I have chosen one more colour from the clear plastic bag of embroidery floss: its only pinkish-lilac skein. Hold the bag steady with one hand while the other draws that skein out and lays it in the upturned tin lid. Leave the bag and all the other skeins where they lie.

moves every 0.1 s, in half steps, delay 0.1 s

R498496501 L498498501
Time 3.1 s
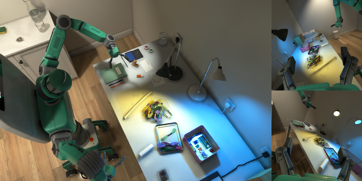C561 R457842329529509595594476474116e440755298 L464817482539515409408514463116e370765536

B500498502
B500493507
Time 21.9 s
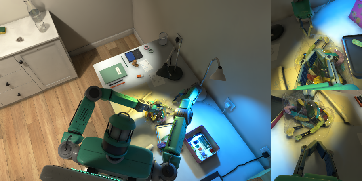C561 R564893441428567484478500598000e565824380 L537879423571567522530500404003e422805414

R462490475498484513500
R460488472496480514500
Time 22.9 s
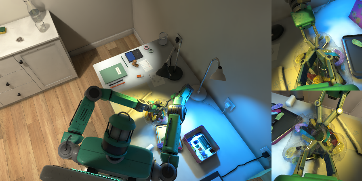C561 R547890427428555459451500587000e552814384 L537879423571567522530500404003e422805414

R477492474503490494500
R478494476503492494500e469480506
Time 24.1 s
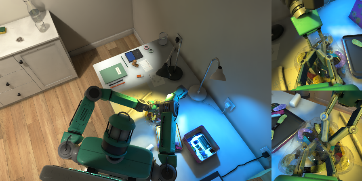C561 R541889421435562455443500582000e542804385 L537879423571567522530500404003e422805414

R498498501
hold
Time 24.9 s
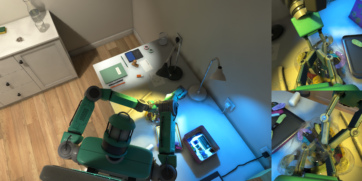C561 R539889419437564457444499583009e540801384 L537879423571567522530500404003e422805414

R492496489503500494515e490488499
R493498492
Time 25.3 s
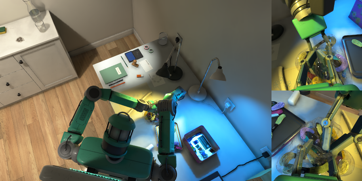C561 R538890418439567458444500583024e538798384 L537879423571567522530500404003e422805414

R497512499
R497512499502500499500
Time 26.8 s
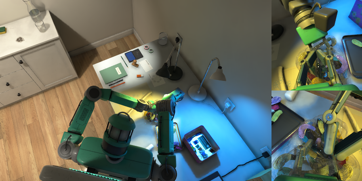C561 R537894418440569459444500583024e537799384 L537879423571567522530500404003e422805414

R496498497502500499490
R496498497500500500490
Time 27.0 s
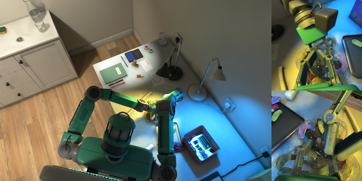C561 R537894418441570460444499583024e537799384 L537879423571567522530500404003e422805414

hold
hold
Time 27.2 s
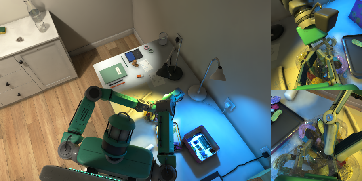C561 R537894418440569460444499583016e537799384 L537879423571567522530500404003e422805414

R496498497499500498492
R496498497499500498493
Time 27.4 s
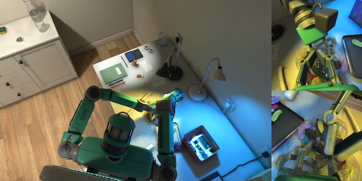C561 R537894418441570460444500583007e537799384 L537879423571567522530500404003e422805414

hold
hold
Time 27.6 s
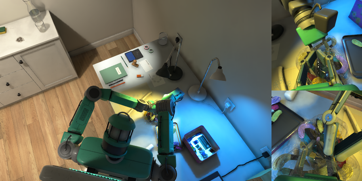C561 R537894418441570459444500583006e536799384 L537879423571567522530500404003e422805414

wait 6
R499498498500500500495
hold
hold
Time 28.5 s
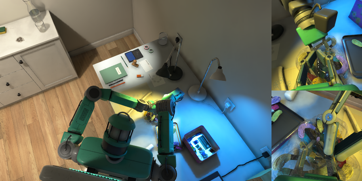C561 R537894418441569459444500583006e537799384 L537879423571567522530500404003e422805414

hold
hold
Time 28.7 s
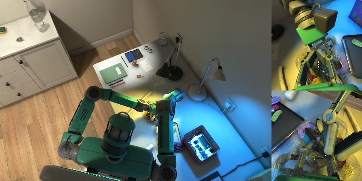C561 R537894418441569459444500583002e537799384 L537879423571567522530500404003e422805414

hold
hold
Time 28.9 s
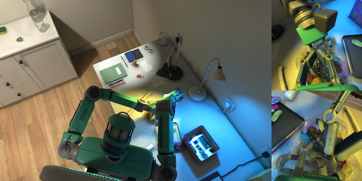C561 R537894418441569459444500583002e537799384 L537879423571567522530500404003e422805414

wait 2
R500492500
R504486503
R508480507499500503500
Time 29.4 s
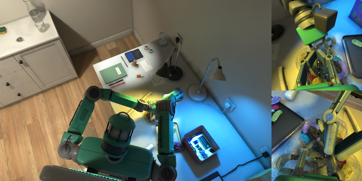C561 R537893418441569459444500583002e537799384 L537879423571567522530500404003e422805414

R515476510
R522478515499502503500
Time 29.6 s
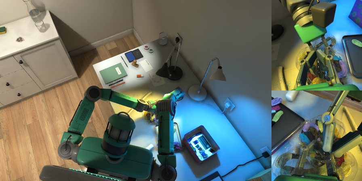C561 R539892419440569459444500583002e539799384 L537879423571567522530500404003e422805414

R527482520498504501500
R529488520498506501500
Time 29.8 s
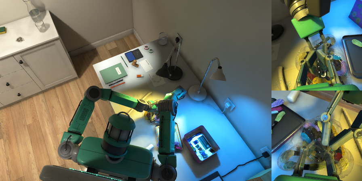C561 R541890421439568459444500583002e542800384 L537879423571567522530500404003e422805414

R530490522499506503500
R523492517
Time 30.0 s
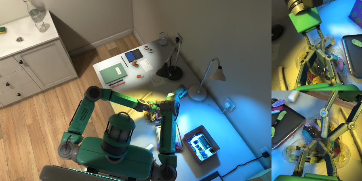C561 R545889424438567460446500584002e545803384 L537879423571567522530500404003e422805414

R515492510500504500500
R505496504
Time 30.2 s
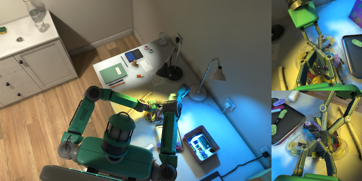C561 R547888426437567461447500585002e547804384 L537879423571567522530500404003e422805414

R500496500
hold
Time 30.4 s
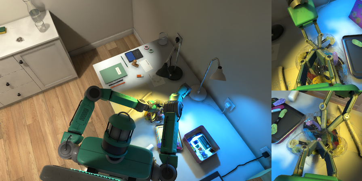C561 R548888426437567461448500585002e548805384 L537879423571567522530500404003e422805414

hold
hold
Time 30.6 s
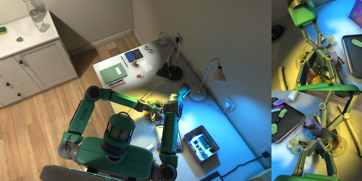C561 R548888426437567461448500585002e548805384 L537879423571567522530500404003e422805414

hold
R500494500
R504490503502502499500
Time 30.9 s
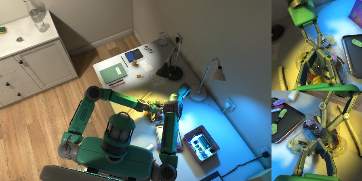C561 R548888426437567461448500585002e548805384 L537879423571567522530500404003e422805414

R511486508501504497500
R517482514503508496500
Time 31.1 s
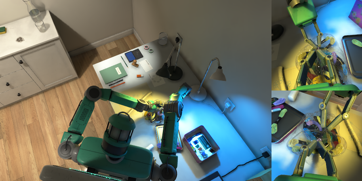C561 R549887427437567462449500586002e549804384 L537879423571567522530500404003e422805414

R526482518503512494500
R535482522504518491500
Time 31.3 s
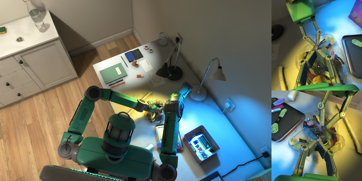C561 R551886429436569465452500588002e550804383 L537879423571567522530500404003e422805414

R545486524505520488500
R553488526508522485500
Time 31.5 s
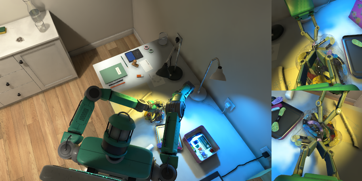C561 R556884432437572470458500591002e553803383 L537879423571567522530500404003e422805414

R558488523508524482500e517502498
R561486519509524479500e514494497
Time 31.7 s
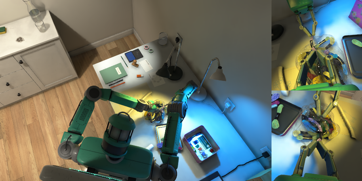C561 R562883435439576478466500594002e555802382 L537879423571567522530500404003e422805414

R561484512507524476500e509484495
R559480504505524477500
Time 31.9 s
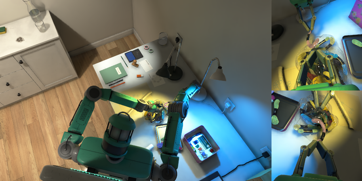C561 R569882437443581485474500597002e555799382 L537879423571567522530500404003e422805414

R547478490504526478500
R537476475503528480500
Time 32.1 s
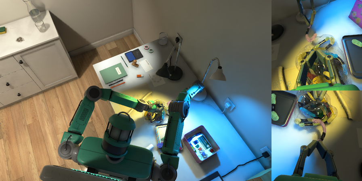C561 R576881437449586492483500599002e555794381 L537879423571567522530500404003e422805414

R523474463501528486500
R513474457501526488500
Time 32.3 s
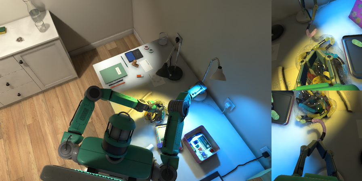C561 R579879435453588496492500600002e553791380 L537879423571567522530500404003e422805414

R505480463500520491500
R500486475499514494500
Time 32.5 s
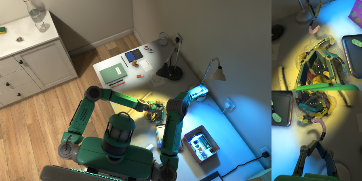C561 R581876430458591502504499600002e549782378 L537879423571567522530500404003e422805414

R500492487
hold
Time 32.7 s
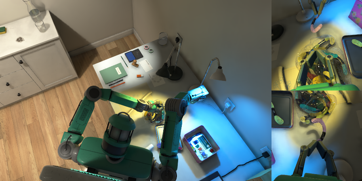C561 R581875428460591504508499600002e548780377 L537879423571567522530500404003e422805414

hold
hold
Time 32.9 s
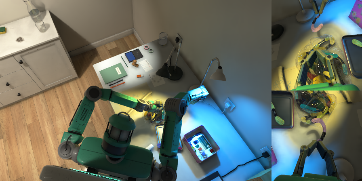C561 R581875427460591504508500600002e548780377 L537879423571567522530500404003e422805414

R491496487
R483496473501498502500 L499498498
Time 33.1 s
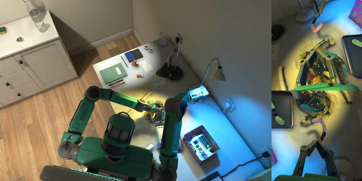C561 R581875427460591503508500600002e548780377 L537879423571567522530500404003e422805414

R473496451499496503500e484482495 L497502499499500503500
R465498430500494504500e477474492 L497504499
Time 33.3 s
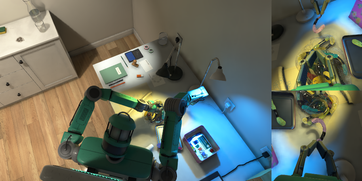C561 R579875424459591504507499600002e546777376 L537879423571567522530500404003e423804413

R459498420500492504500 L498504501498500505500
R457500416498492505500 L497508504497500506500
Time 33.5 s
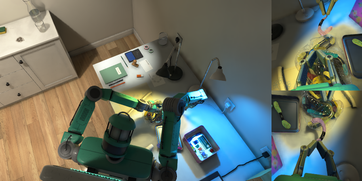C561 R575876416457590503505499600002e543772374 L537880423570569521529500404003e424803413

R456506419498492505500 L497508504498502505500
R454516425499490507500e492488493 L496510502499502507500
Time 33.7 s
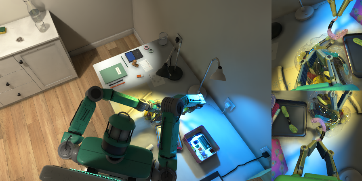C561 R570876407455590501502499600002e541768372 L537881424568570520529500404003e426802412

R452526433498488508500e496500500 L497508504499500507500
R452534437498488508500e500508504 L499508503498500508500
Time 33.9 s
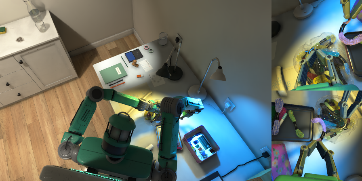C561 R566879399453588500498499600002e540767371 L537883425566572520529500404003e428800411

R460536447499490507500e507514508 L499510503498502508500
R465536457501492506500 L497508504498502505500
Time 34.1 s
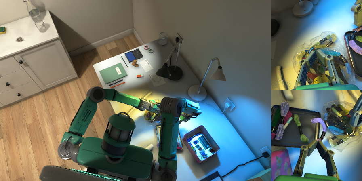C561 R561883393451587497494500600002e541768372 L537884425564575519528500404003e430799410

R476534472499494503500 L496508502498502505500
R484534484 L496510502498502505500e515506494
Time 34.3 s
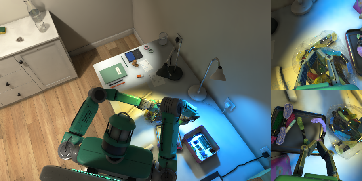C561 R558887389449586496491499600002e542770373 L537885426563576518528500404003e431800409

R491532491 L498508501498500505500e513508495
R492530493 L498504501498500505500
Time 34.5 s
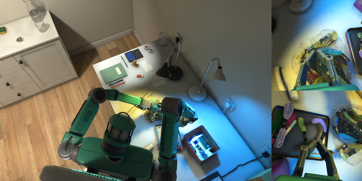C561 R557891387449586495491500600002e543772374 L537887426561577517527500404003e432800408

R494522497
R496512497 L497500499
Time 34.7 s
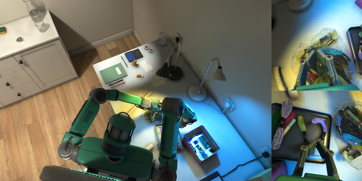C561 R556895387449586495491500600002e544774375 L538887426559579516527500404003e433800409

R496502497
hold
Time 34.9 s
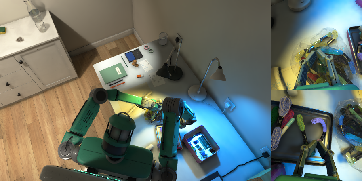C561 R556896387449586495491500600002e544775375 L538888427559579516527500404003e433801409

L496496497
hold
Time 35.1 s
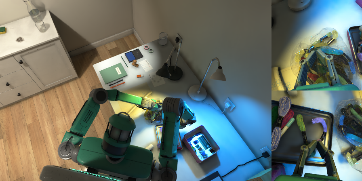C561 R556896387449586495491500600002e544775375 L537888427559579516527500404003e433801409

R499496498500500500518 L496496497500500500531
hold
hold
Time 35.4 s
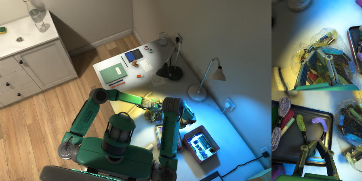C561 R556896387449586495491500600002e544775375 L537887427559579516527500404003e433801409

R497498499
hold
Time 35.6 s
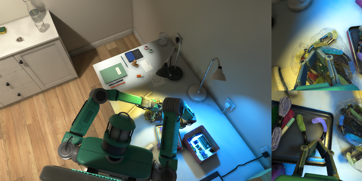C561 R556896387449586495491500600009e544775375 L537887427559579516527500404003e433801409

hold
hold
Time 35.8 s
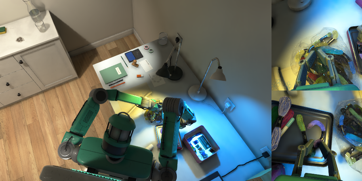C561 R556896387449586495491500600020e544775375 L537887427559579516527500404028e433801409

hold
hold
